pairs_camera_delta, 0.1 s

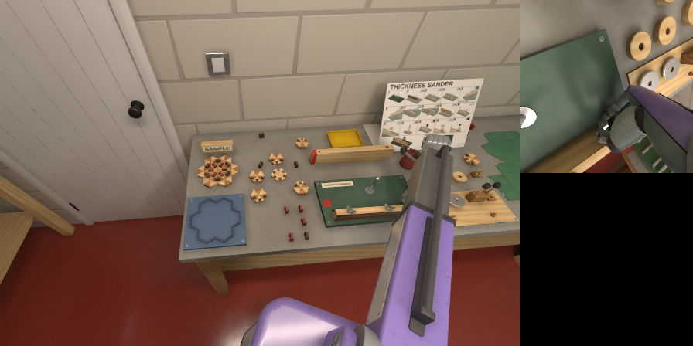R 547 108 904, -56 82 11, 70 39 60, 3, tips 15 32 122, 16 63 122, 6 36 87, -8 32 78, -18 32 70. Base. Camera 831, 0 -60 -80

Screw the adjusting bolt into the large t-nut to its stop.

position x=+0 y=+0 z=-1 rotation rx=+0.4 ry=+6.7 rz=-5.1 grip=-2 thumb thumb_x=+1 thumb_y=+11 thumb_z=-4 index index_x=+2 index_y=-13 index_z=-3 middle middle_x=+0 middle_y=-2 middle_z=-4 ring ring_x=+0 ring_y=-1 ring_z=-4 little little_x=+2 little_y=-1 little_z=-4 | base forward=+0 left=+0 turn_left=+0.0
